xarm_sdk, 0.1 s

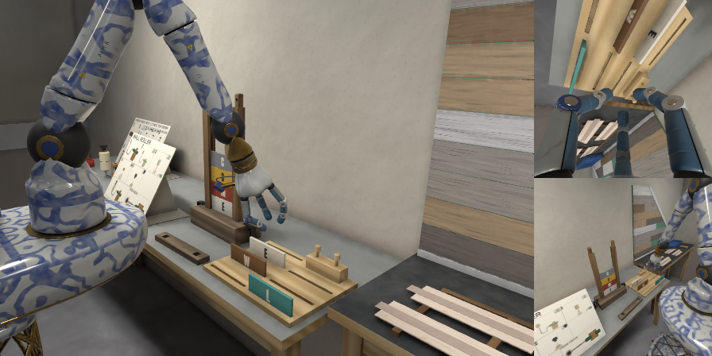R 448 -199 145, 38 -15 -91, 92 -2 38, 34, tips 0 -25 146, 21 13 147, -22 13 147. Base. Camera -173 -824 497, 67 69 -27, 72 -70 2
arm.set_servo_cartesian([447.9, -199.0, 145.4, 157.1, 7.7, 85.6])
arm.set_gripper_position(206)
arm.move_thumb(0.0, -25.2, 146.5)
arm.move_index(21.4, 12.7, 146.8)
arm.move_middle(-21.9, 13.0, 147.0)
base.move(0.0, 0.0, 0.0)

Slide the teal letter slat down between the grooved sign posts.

arm.set_servo_cartesian([417.3, -235.3, 105.6, 166.6, 4.5, 86.9])
arm.move_thumb(0.0, -25.9, 146.1)
arm.move_index(22.0, 13.1, 146.9)
arm.move_middle(-22.4, 12.9, 147.0)
